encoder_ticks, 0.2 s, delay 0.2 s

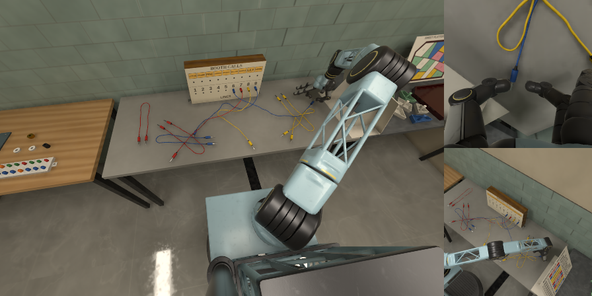R joints 48 61 21 60 -17 59 -81, 763 -543 40, 7 1 -100, 62 78 6, 26, tips 0 -26 158, 30 122 159, 0 24 160, -30 124 158. Torso joints 495. Base. Camera 8 193 781, 52 -8 -85, -14 -99 0
2598,2739,2281,2730,1854,2721,1122,26,0,-26,158,30,122,159,0,24,160,-30,124,158,495,0,0,2048

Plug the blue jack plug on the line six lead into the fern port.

2597,2739,2280,2733,1852,2715,1122,26,0,-26,158,30,125,157,0,24,160,-30,125,157,495,0,0,2048
